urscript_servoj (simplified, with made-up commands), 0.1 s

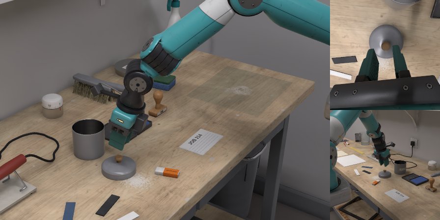R joints -36 58 81 7 26 19, 726 229 974, 27 6 -96, 24 -97 0, 29. Torso joints 812. Camera -17 1156 1683, 49 -74 -47, -83 -56 3
servoj([-0.6338, 1.0153, 1.4118, 0.1180, 0.4554, 0.3256])
rq_move(176)
set_torso([0.812])

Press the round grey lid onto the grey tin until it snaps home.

servoj([-0.6357, 1.0448, 1.4146, 0.1154, 0.4266, 0.3314])
